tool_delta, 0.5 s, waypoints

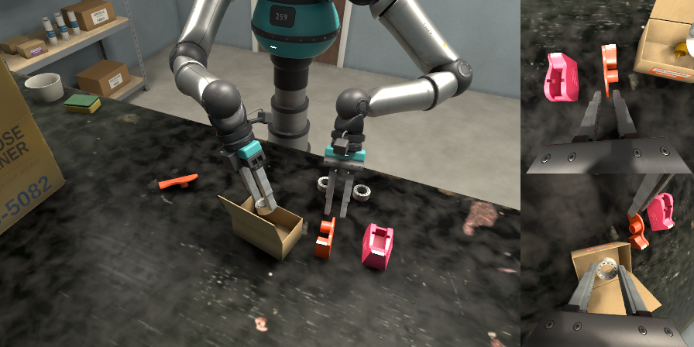R 1 531 511, 33 91 -24, 58 -40 -71, 39. L 158 578 527, -12 88 -46, -96 3 29, 22. Camera 623, -1 66 75, 100 1 0

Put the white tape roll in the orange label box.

R501500552500500501497 L528499422500500500500
